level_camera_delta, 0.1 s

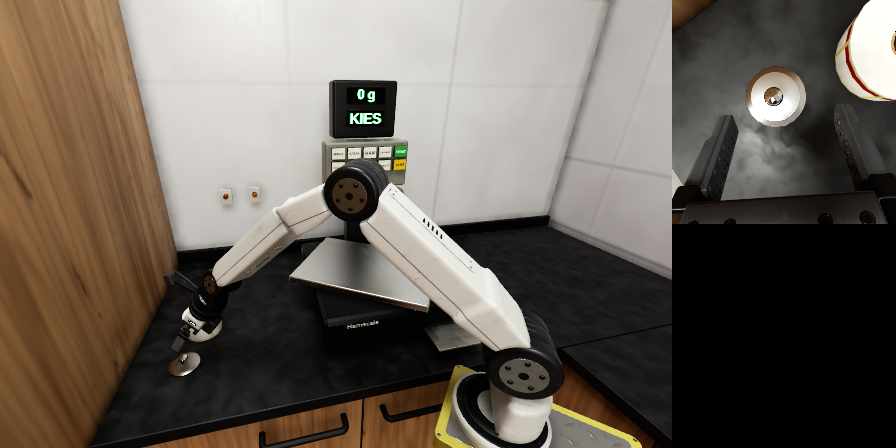R -328 482 521, -55 82 14, 23 -1 97, 68. Camera 573, 0 39 92, 100 0 0

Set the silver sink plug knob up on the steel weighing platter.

R488526494499499501500
